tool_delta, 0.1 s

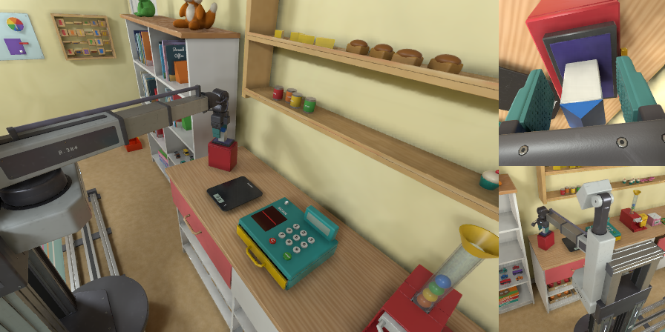R -112 543 1088, 0 100 0, 36 0 93, 61. Base. Camera 1457, 4 56 83, 100 -7 0

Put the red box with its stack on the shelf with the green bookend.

R532499500500496500531 B500500500
